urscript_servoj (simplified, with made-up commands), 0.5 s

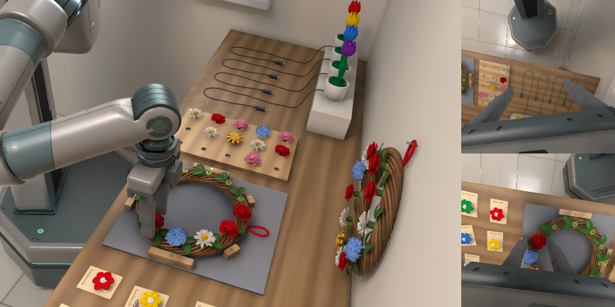R joints -44 70 60 117 -97 109 -150, 321 -630 58, 0 0 -100, 34 94 0, 51. L joints 121 16 -86 107 -57 93 -87, 441 -10 313, 0 0 -100, 0 100 0, 128. Torso joints 585. Camera 346 -1194 728, 14 75 -65, 99 -8 12
right: servoj([-0.7677, 1.2203, 1.0387, 2.0469, -1.6956, 1.8948, -2.6134])
right: rq_move(154)
left: servoj([2.1197, 0.2831, -1.4926, 1.8642, -0.9983, 1.6285, -1.5219])
left: rq_move(0)
set_torso([0.585])

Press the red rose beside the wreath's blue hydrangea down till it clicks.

right: servoj([-0.7484, 1.2392, 1.0779, 2.0441, -1.6620, 1.9450, -2.6016])
